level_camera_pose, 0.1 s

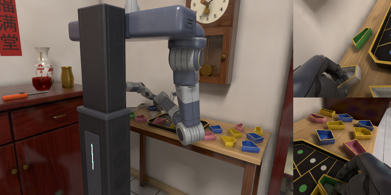R 228 424 1062, 18 88 43, 86 7 -50, 0, tips 15 39 125, 24 54 126, 6 54 125, -10 43 56, -22 42 51. L 108 429 1454, 22 97 5, -95 23 -22, 4, tips 15 -37 125, 24 -56 126, 6 -57 125, -10 -40 66, -21 -39 60. Base. Camera 452, 0 22 97, 100 -1 0
R557606515518588543586507450000t500500500i500500500m500500500r500500500l500500500 L527607614522597505405523478004t500500500i500500500m500500500r500500500l500500500 B500500500

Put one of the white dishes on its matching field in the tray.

R557606515518588543586507450004t500497500i500502500m500502500l501499500 L527607614522597505405523478000t500496500i499505500m500505500
